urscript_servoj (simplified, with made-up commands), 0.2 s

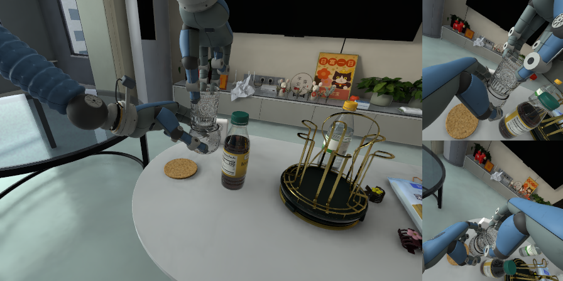R joints 127 -19 1 86 6 -4 7, 816 -81 256, -1 -3 -100, 99 10 -2, 71, tips 27 23 198, 42 118 200, 11 122 200, -19 69 90. L joints 77 16 56 79 -18 38 13, 816 -86 108, 31 -80 -51, -93 -36 0, 90, tips 27 -16 198, 42 -131 199, 11 -132 200, -19 -69 90. Torso joints 127. Camera 300 -336 408, 81 35 -48, 41 -91 4
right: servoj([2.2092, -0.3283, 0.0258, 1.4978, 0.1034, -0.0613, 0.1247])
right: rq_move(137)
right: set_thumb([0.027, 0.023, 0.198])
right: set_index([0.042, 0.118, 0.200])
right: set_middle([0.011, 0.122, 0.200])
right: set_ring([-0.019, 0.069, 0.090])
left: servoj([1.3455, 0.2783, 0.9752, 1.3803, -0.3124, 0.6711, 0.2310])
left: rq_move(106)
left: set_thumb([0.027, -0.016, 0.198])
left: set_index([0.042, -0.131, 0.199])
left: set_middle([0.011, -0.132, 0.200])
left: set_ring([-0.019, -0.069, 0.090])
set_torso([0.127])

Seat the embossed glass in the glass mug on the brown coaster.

right: servoj([2.1970, -0.3323, 0.0216, 1.4941, 0.1048, -0.0527, 0.1267])
right: rq_move(162)
right: set_thumb([0.027, 0.042, 0.196])
right: set_index([0.041, 0.111, 0.199])
right: set_middle([0.011, 0.110, 0.197])
left: servoj([1.3462, 0.2794, 0.9755, 1.3820, -0.3134, 0.6716, 0.2313])
left: rq_move(130)
left: set_thumb([0.029, -0.042, 0.196])
left: set_index([0.041, -0.120, 0.199])
left: set_middle([0.011, -0.118, 0.198])
